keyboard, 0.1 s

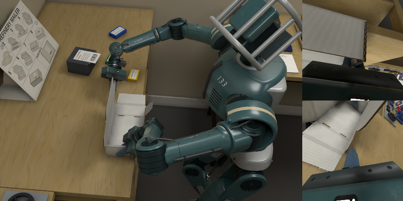R -137 1138 1128, -5 61 -79, -73 -56 -38, 0. L -85 1163 837, -62 78 4, -6 1 -100, 9. Base. Camera 2050, 2 72 70, 100 -3 0

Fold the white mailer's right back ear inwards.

R> d12 f5 s4 i2 e1 j2 L> x3
